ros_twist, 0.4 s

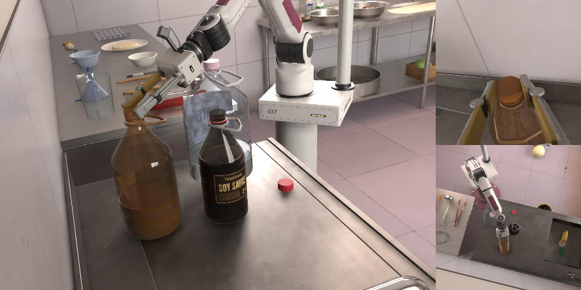R 846 -139 325, 83 -37 -42, -41 -91 0, 42. Camera 1620 459 674, -80 -41 -44, -42 91 -8

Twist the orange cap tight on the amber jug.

twist: {linear: {x: 0.000, y: 0.001, z: 0.007}, angular: {x: 0.00, y: 0.01, z: -0.02}}
gripper: {position: 0.060}
